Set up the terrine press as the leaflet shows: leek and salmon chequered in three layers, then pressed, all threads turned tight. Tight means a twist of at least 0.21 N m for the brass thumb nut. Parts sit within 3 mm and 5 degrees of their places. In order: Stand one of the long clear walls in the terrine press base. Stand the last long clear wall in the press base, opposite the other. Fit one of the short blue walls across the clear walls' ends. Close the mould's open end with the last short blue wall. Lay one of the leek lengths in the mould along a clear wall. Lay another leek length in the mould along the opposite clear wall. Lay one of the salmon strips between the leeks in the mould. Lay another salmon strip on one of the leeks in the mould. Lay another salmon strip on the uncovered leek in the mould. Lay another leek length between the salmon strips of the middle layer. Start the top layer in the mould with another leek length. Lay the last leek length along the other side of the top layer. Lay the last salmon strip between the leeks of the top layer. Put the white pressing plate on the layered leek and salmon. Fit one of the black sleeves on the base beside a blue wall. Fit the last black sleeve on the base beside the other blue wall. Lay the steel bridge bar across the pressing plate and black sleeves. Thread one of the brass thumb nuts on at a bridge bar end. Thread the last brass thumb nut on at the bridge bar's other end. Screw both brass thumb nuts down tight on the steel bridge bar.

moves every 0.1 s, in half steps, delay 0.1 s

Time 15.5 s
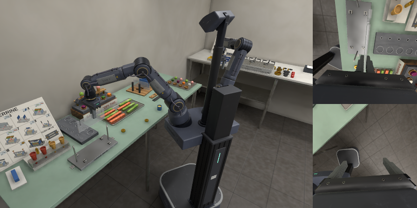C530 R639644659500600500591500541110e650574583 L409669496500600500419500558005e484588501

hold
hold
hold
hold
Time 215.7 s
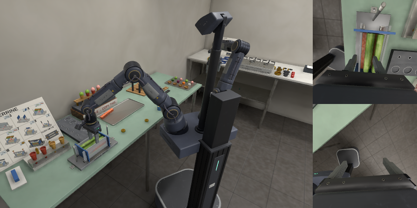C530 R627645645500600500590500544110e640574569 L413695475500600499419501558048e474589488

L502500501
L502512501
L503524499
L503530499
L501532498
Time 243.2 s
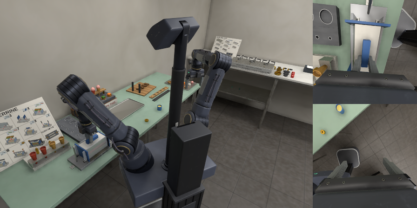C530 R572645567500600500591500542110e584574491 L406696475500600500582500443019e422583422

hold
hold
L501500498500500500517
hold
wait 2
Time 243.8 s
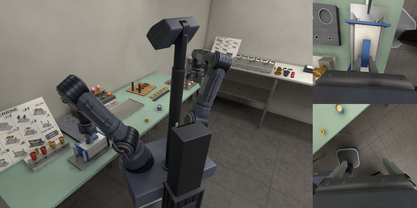C530 R572645567500600500591500542110e584574491 L406697475500600500582500443032e422583422

hold
hold
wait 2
L503486499
L499472502
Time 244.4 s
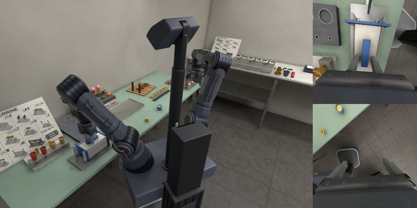C530 R572645567500600500591500542110e584574491 L406696475500600500582500443036e423582421

L484456516
L468450534500498500500
L449464553500494500500
L436486565500492500505
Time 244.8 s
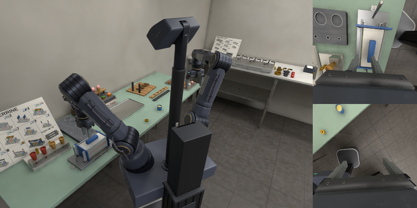C530 R573645567500600500591500542110e584574491 L400687482500600500583500444036e422583423

L430498571500492500500
L432500570500494500500e437552542
L432498572500494500500
L432496570502492501500
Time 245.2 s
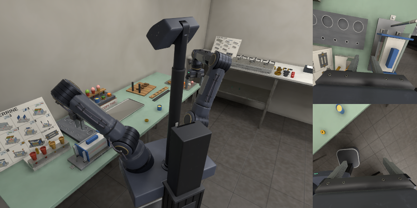C530 R572645567500600500591500542110e584574491 L384687498501600499586499449041e408594433

L432496572501492503500
L432496572499492502500
L430498571499494502500
L430498570502494501500
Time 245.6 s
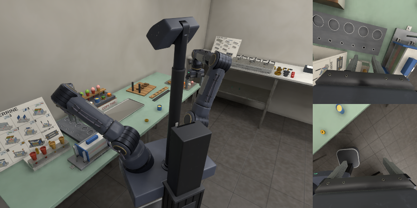C530 R572645567500600500591500542110e584574490 L368686515500600499589499454041e401606447

L435498567502492501500
L441496563501494503500
L458498545501496503500
L475498523
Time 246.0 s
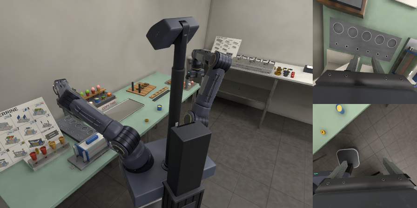C530 R572645567500600500591500542110e584574490 L356686528501600499591499458041e399619463

L489496509
L497498503
hold
L501498498
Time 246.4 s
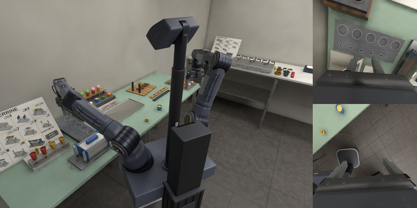C530 R572645567500600500591500542110e584574490 L355686530500600500591500458041e399621465

hold
L501498498500498500500
hold
hold
hold
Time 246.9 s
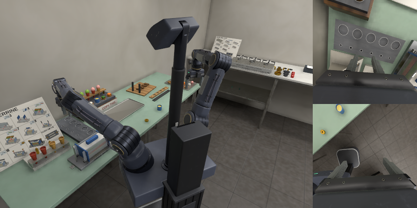C530 R572645567500600500591500542110e584574490 L355686530500600500591500459041e399621465

B502497499
B507491497
B512485495
B516479492
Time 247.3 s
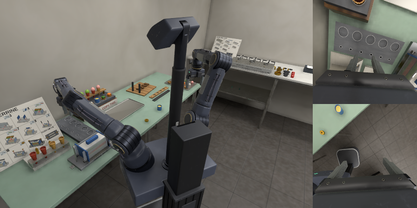C530 R575644570500600500591500541110e587574494 L357686535500600500591500458041e402621471

B520474490
B524468489
B528463487
B531458485
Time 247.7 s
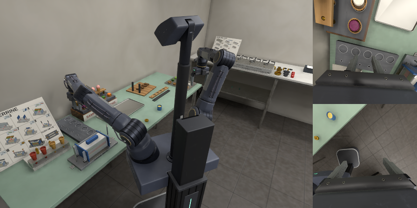C530 R588645583500600500592500538110e597574507 L369686555500600500589500455041e411621490

B534454483
B537451482
B540447481
B541445481
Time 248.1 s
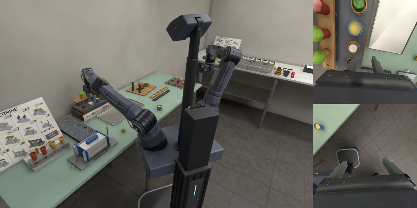C530 R609645603500600500594500533110e613574526 L388686587500600500587500450041e427621519

B541444480
B542443479
B542443479
B542443480
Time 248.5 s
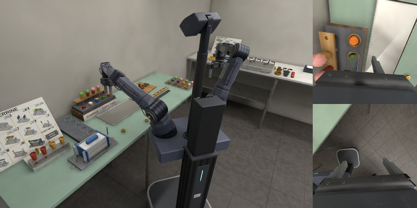C530 R631645622500600500596500528110e628574541 L410686617500600500584500446041e442621543

B541446481
B539448481
B537449482
B534454484
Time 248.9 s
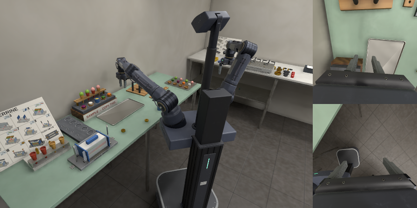C530 R659645643500600500598500522110e654574565 L438686653500600500580500440041e468621580

B532458485
B529462486
B525467488
B520473490
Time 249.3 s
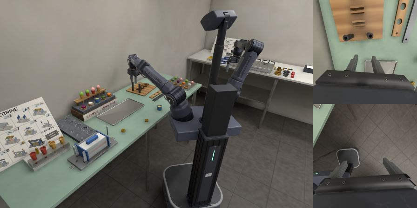C530 R678645656500600500598500517110e670574578 L458686675500600500578500437041e484621601

B516478492
B512484494
B507491497
hold
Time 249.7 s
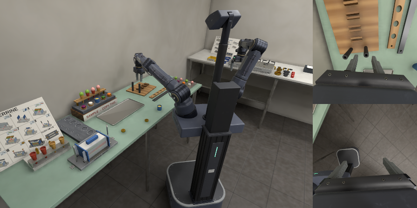C530 R687645661500600500599500516110e677574583 L467686684500600500576500435041e492621610

hold
hold
hold
hold
